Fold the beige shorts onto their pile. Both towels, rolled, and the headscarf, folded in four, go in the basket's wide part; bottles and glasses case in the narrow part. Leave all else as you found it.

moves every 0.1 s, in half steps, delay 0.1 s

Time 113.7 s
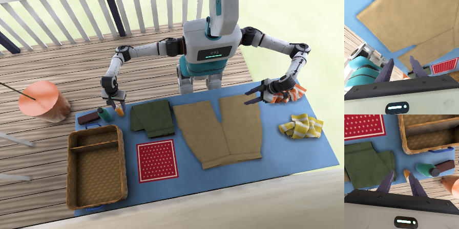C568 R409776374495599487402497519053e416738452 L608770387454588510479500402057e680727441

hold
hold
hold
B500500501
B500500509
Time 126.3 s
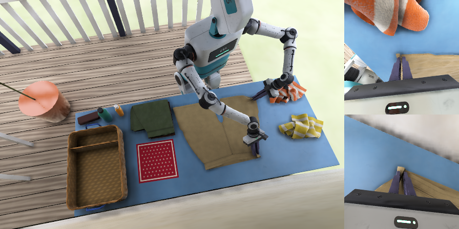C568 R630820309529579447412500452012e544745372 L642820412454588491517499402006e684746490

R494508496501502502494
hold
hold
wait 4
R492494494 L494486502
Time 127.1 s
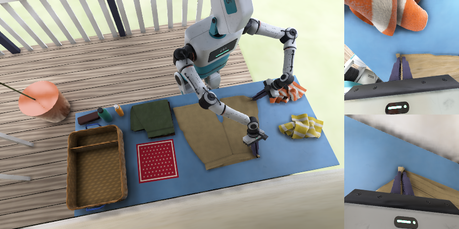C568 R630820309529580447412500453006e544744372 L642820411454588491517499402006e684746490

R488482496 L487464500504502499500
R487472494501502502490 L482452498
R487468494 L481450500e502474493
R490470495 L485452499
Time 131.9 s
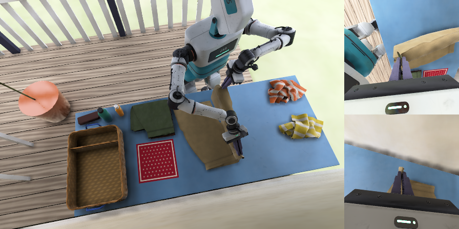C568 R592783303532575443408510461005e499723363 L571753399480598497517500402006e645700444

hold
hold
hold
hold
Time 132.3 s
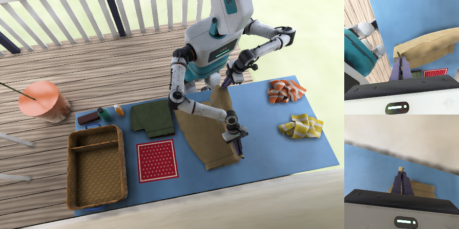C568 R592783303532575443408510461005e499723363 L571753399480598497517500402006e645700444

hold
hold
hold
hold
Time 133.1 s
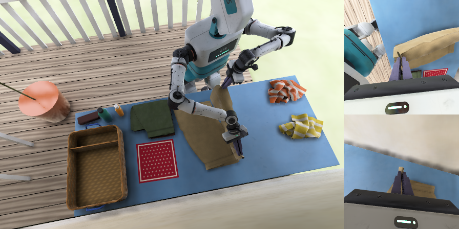C568 R592783303532575442408510462005e499723363 L571753399480598497517500401006e645700443

R510500499500498500500 L505500502501498502500 B500500494
R515498501 L508498504 B500500492
R518498502498498501500 L508498504502498499500 B500500490
R520500504498498501500 L510500503502498499500 B500500488
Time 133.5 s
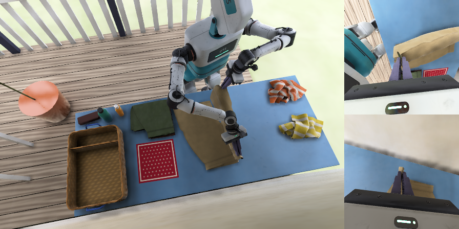C568 R591783302532575443408510462005e498723364 L570753399480598497516500401006e645700442

R522500503499496498500 L512500504501496502500 B500500487
R528500503499496498500 L514500504501496502500 B500500486
R534500505500496500500 L516500505500494500500 B500500485
R538500506500494500500 L516500505502494499500 B500500483
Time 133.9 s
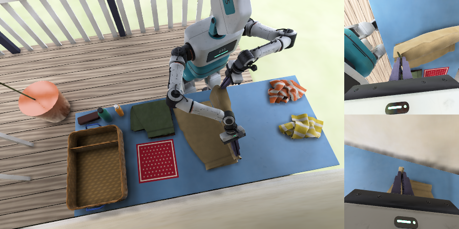C568 R588783302531575442408510463005e497723366 L569753398480598497515500401006e646700439

R541500507500494500500 L519498506501494502500 B500500482
R541500507498494501500 L519500506501494502500 B500500481
R545500508497494499500 L521500506500494500500 B500500480
R548500509499492498500 L523500505502494499500e518494515 B500500479
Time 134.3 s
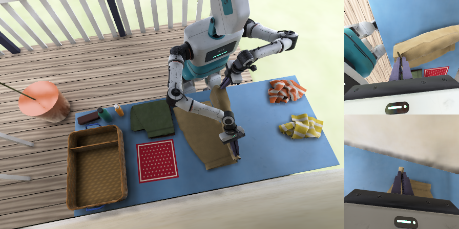C568 R587783302530575442407509464005e497724369 L568753398480598497514500401006e647700436

R549500508500492500500 L523500507502492499500 B500500479
R554500509500492500500 L526498508501492502500 B500500478
R554500511497492499500 L526498508501492502500 B500500477
R554500509497492499500 L525500506501492502500 B500500476
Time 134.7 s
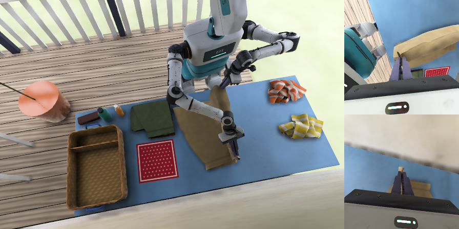C568 R586783301530575442407510464005e497725372 L568753398480598498514500401006e648699432

R556500508500492500500e545496502 L525500506502490499500 B500500476
R558498510500492500500 L528500507502490499500 B500500476
R561498511498492501500 L530498507501490502500 B500500476
R561500511499490498500 L530498507501492502500 B500500476
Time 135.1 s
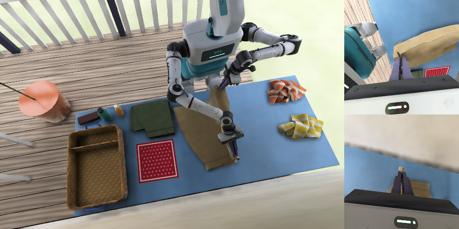C568 R585783301530575441407510465005e499725376 L568753398480598498514500401006e650700428

R561500511499490498500 L528500507500492500500 B500500476
R559500512498490501500 L528500507502490499500 B500500477
R559500512498492501500 L529500509503490501500 B500500477
R561502511499492498500 L529500509501490502500 B500500477
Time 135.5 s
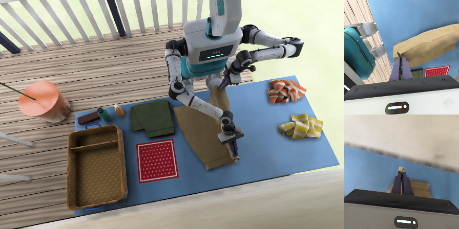C568 R585783301530575441407509464005e501726380 L568753398480598498514501401006e651700424

R558502510499492498500 L528500507500492500500e525496519 B500500477
R556500508500492500500 L525498506502492499500 B500500478
R554498511498492501500 L525498506503492501500 B500500479
R554500511498492501500 L528500507501492502500 B500500480
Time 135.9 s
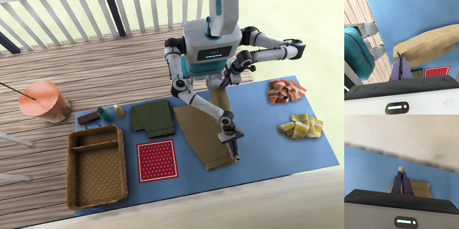C568 R586783301530575442407510465005e504728384 L568753398480598498513501401006e652700421

R554500509500492500500 L526500508500492500500 B500500481
R551500508499492498500 L523498507500492500500 B500500482
R548500509497492499500 L523500505500492500500 B500500483
R545500508498492501500 L521500506503492501500 B500500484
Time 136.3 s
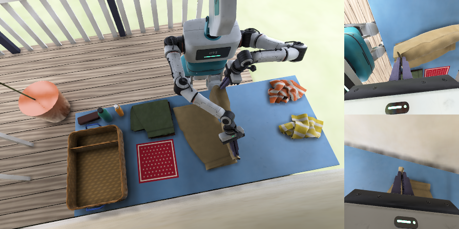C568 R587783301531575442407510464005e508729388 L568753398480598497514500401006e654701418

R542500507500494500500 L521500506503492501500 B500500486
R541500507500496500500 L519500506500494500500 B500500487
R536500507499496498500 L516498505500496500500 B500500488
R534500505499494498500 L516498505500496500500 B500500490
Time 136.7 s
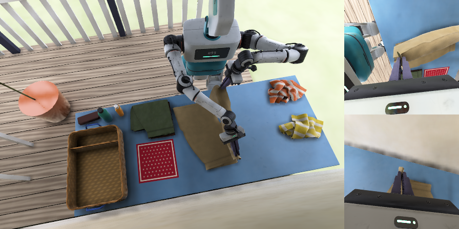C568 R588783302531575442407510464005e512730392 L569753399480598497515500401006e654701416

R529500505 L514500504502494499500 B500500492
R527500504498496501500 L514500504 B500500493
R522500503 L510500505501498502500 B500500494
R518500502500498500500 L508500504501498502500 B500500496
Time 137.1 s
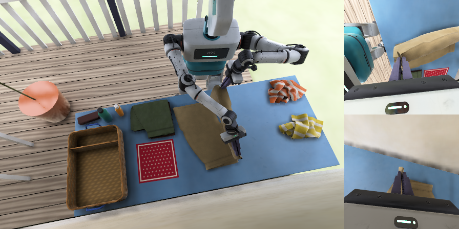C568 R590783302532575442408510462005e516731395 L570753399481598497516500401006e655702415

R513500502500498500500 L507500502
R511500501 L505500502500498500500
R508500499 L503500503
R506500500 L503498501
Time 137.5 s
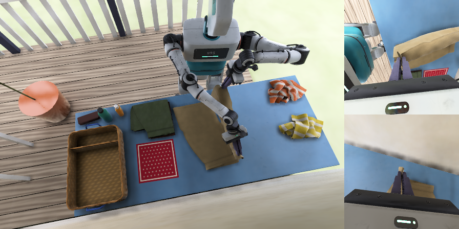C568 R592783303532575443408510462005e519732396 L571753399480598497517500401006e656702416

L500498500503500501500
hold
hold
R500500500500500500500 L500500500500500500500
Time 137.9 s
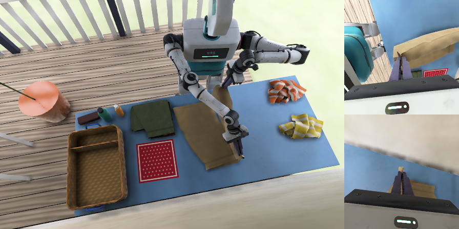C568 R593783303532575443408510462005e519732396 L571753399480598497517501402006e656702416

hold
hold
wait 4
R497500499 L496500499
R486502496499500498500 L480502496501500502500
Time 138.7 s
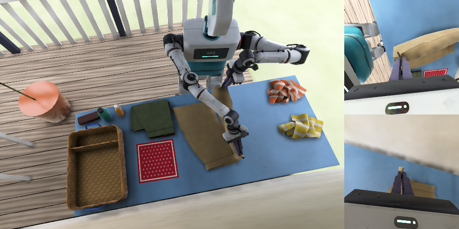C568 R593783303532576443408510461005e519732396 L571753399481598497517500402006e656702416

R473504495499500496500 L461506492
R466506493498500494500 L452508489499500504500
R466506493498500494500 L452510489
R468504494498500494500 L454508488499500504500
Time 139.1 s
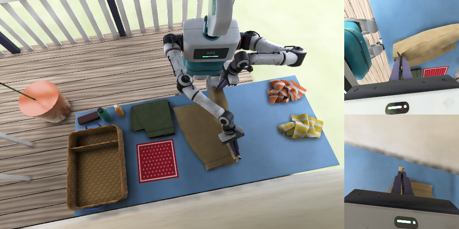C568 R586784302535574442409512461005e508732393 L562755397479598497518500402006e649701411

R468506494499500496500 L453508486
R466506495499500496500 L451508487499500504500e465494484
R466506495498498494500 L454510488498500505500
R468512494498498494500 L459516491
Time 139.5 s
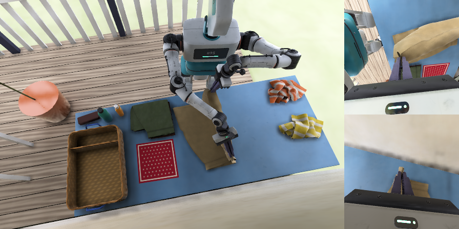C568 R579785300537572441409515461005e498733391 L552757394477597496518500402006e641700407

R470522493500500494500 L465524491499500504500
R470526493500500494500 L467526490
R470526493498498494500 L467526490499500504500
R470524493498498494500 L467526490499500504500
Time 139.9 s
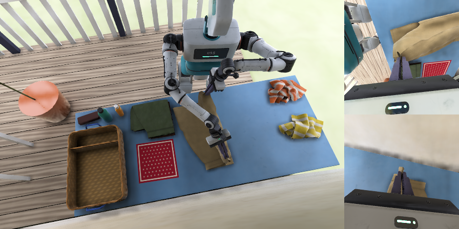C568 R572791299541569441410518460005e490736391 L544762392474597495518500402006e636703404

R470524491500498494500 L469528489499500504500
R470526493 L467528490499500504500
R470526493498500494500 L468528492499500504500
R473530495500498494500 L471530491498500505500e482510491
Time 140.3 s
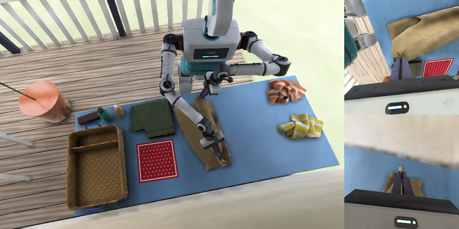C568 R565796297544567441411522459005e484741391 L537769390472596495518500402006e631706401

R479534494500496494500 L476534491498500505500e489512493
R481536494500496494500 L480536492499500504500e490518491
R479536494499498492500 L480536492499500504500e490520491
R477538495499498492500 L478536493500500506500e490520491
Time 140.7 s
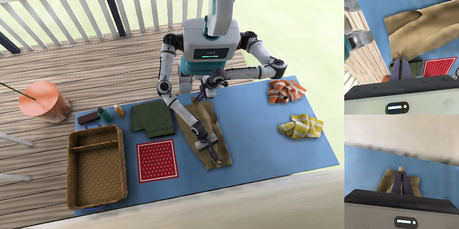C568 R560804296549565442414526457005e480747392 L532777388469595494518500402006e628710399

R482538496500496494500 L478536493499500504500
R488530496501496496500 L483530493499500503500
R491524499501498496500 L488524496
R494520500499498496500 L490522497500500500490
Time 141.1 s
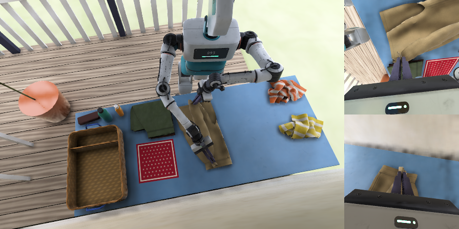C568 R557811295553563443416530455005e479753394 L528783386467594494518500402006e625713397

R496520499499496498500 L490520497
R497514499 L493512498
R500504500 L499504498499500503500
hold
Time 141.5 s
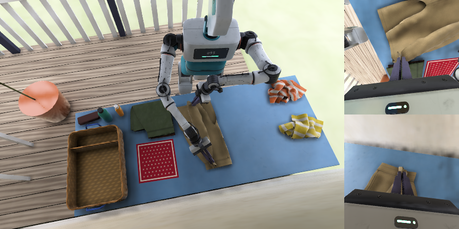C568 R557814295554562444417530453005e480755394 L527786386466594494518500402005e624715396

L500500500500500500500
hold
hold
hold
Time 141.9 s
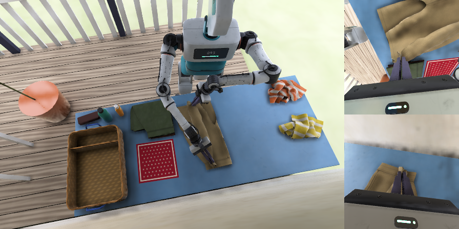C568 R557814295554563444417530453005e480755394 L527786386466594494518500402005e624715396

hold
hold
hold
R502500499
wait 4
R511486502 L519484506499500498500
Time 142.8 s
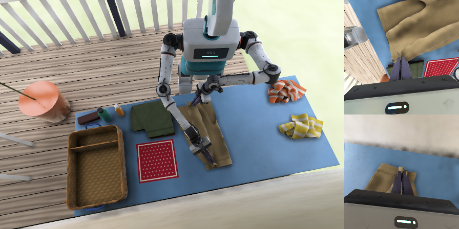C568 R557814295554563444417530453005e480755394 L527786386466594494518500402005e624715396

R521472506501502502500 L537470510501500496500
R525464506502504506500 L544466512501500496500
R525466506500502506500 L544466512502500495500
R525466506499502504500 L544466512502500495500e533478516
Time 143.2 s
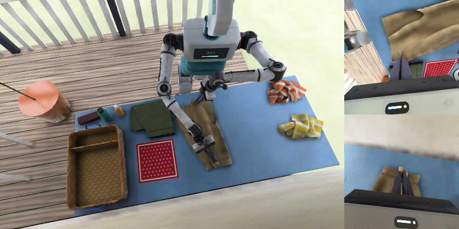C568 R562807296551564443415527455005e482749393 L536780388469595494518500402005e631712399

R523466505501502504500 L544466512501500496500e532476519
R525466504501502504500 L543468515501500496500e532480519
R525468504499502504500 L542468513502500495500
R523474505499502504500 L542468511502500495500
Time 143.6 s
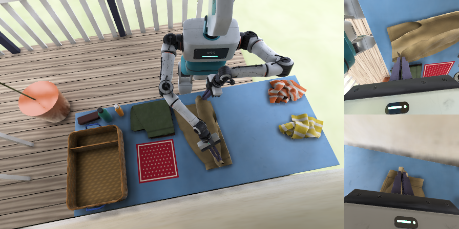C568 R567800297548566443414525456005e485744391 L545772391472596495518500402005e639707403

R523478505499502504500 L539470510501502496500
R523478505499502504500 L537474510501502496500
R521480506499502504500 L537472510502500495500
R521482506501502504500 L537472510502500495500
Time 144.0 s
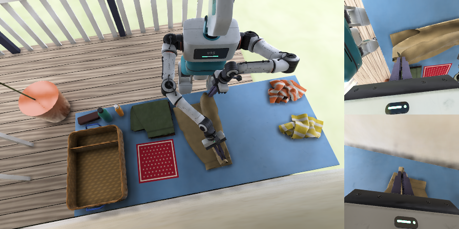C568 R572795299545568442412522457005e489740391 L554766393476597496517500402005e645705407

R523480505501502504500 L539472510500500494500
R523480505499502504500 L539472510500500494500
R522480503499502504500 L539472510e522486522
R522482503499502504500 L537472509502500495500
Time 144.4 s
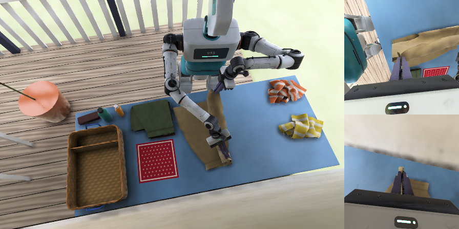C568 R577791300542570442411519459005e494737391 L563760395479598496517499402005e650703411

R522484503499504503500 L539472508502500495500
R522486503499504503500 L539472508501500496500
R520486502499504503500 L537474509501500496500
R513492502499502503500 L521484506
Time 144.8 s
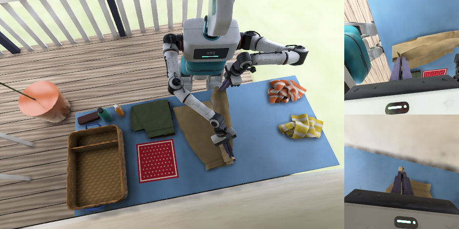C568 R582787301539570440410517461005e500734391 L571754397482598496518499402005e655701415

L505494502
hold
hold
hold
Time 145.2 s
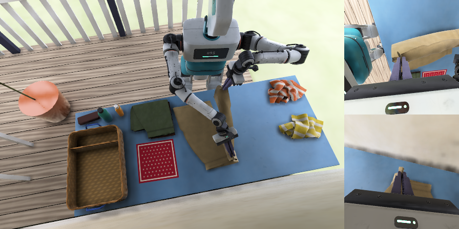C568 R582787301539570440409517461005e500734391 L572753397483598496518499402005e655701415

hold
hold
hold
hold
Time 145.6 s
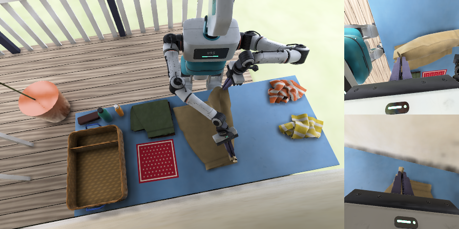C568 R582787301539570440409517461005e500734391 L572753397483598496518499402005e655701415

hold
R490512495499500498500 L493520498
R478522493499498496500 L488538496
R474530492501498496500 L484546495
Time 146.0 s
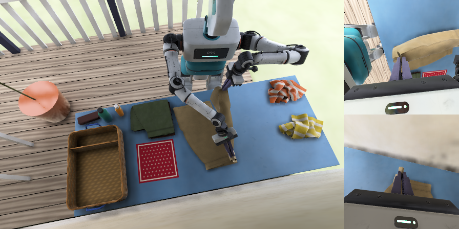C568 R581789300540570440410518460005e498735391 L571757396483598496518499402005e655703414

R474528492501498496500 L482546496e489510487
R475524494501498496500 L477542493e484508484
R473524495501498496500 L470536491499500503500e481510481
R470524493500498494500 L464534489499500504500e476510481
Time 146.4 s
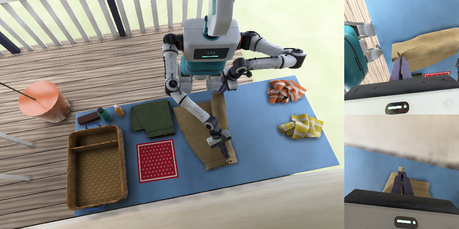C568 R575795299543569442411521459005e492739391 L566766395483598497517500402005e651705410

R470522493498496494500 L465532491
R470522493499496496500 L465532491499500504500
R471522495501498496500 L466532488
R475524494501498496500 L467532490499500504500
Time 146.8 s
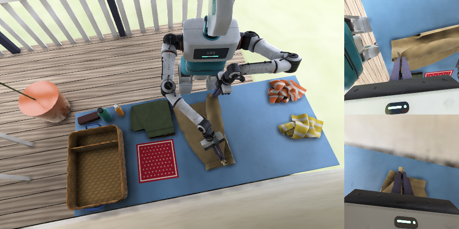C568 R568800298547567442413524457005e486744391 L558774392480598497517500402005e646708406

R477524493499498496500 L467530490
R477524495498500494500 L469530489499500503500
R477522495498500494500 L467528490499500503500
R477524495499498496500 L468528492499500504500
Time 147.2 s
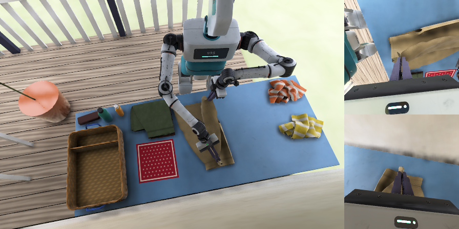C568 R563805296550564442414527456005e482748392 L551780390478598496517500402005e640711402

R479524494501498496500 L467528490
R482524496501498496500 L468530492499500503500
R484524497501498496500 L468532492e468508488
R484526497501496496500 L468532492
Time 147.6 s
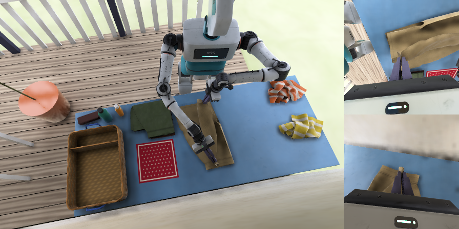C568 R559811296553563443416530455005e480753394 L544787388477597496517500402005e634714399

R486522496 L470528491
R493514498 L482516496
R498504501 L493504498
L500500500
